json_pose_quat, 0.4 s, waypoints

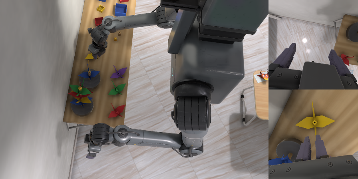R 413 -297 877, 7 -2 -100, -68 -73 -4, 17. L 365 250 1029, 21 0 -98, 0 -100 0, 94. Base. Camera 284 612 2484, -5 -41 -91, -99 -8 10
{"right": {"position": [0.413, -0.297, 0.877], "rotation": [0.006, -0.930, 0.365, -0.036], "gripper": 0.017}, "left": {"position": [0.365, 0.250, 1.029], "rotation": [0.001, 0.995, 0.000, 0.104], "gripper": 0.094}, "base": [0.000, 0.000, 0.000]}

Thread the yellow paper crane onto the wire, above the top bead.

{"right": {"position": [0.413, -0.305, 0.874], "rotation": [-0.005, -0.919, 0.393, -0.017]}, "left": {"position": [0.364, 0.250, 1.029], "rotation": [0.001, 0.995, 0.000, 0.103]}}
